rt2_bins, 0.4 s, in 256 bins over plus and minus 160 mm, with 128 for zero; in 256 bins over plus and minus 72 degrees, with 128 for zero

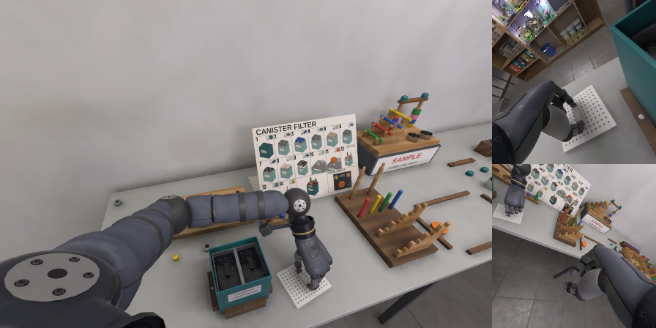R 385 -370 292, 0 0 -100, 85 52 0, 5, tips 15 32 125, 15 61 126, 7 44 74, -10 40 66, -21 39 60. L 432 56 18, 0 0 -100, 50 87 0, 16, tips 15 -25 124, 15 -69 125, 6 -44 68, -10 -40 61, -21 -40 55. Base. Head 33 39. Camera 122 47 630, 66 43 -62, 54 -84 0

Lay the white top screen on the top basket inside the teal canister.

0 128 128 128 128 128 128 241 128 128 128 128 128 128 128 128 128 128 128 128 128 128 128 127 129 158 128 128 128 250 128 128 128 128 128 128 128 128 125 128 128 126 127 128 126 128 128 128 128 128
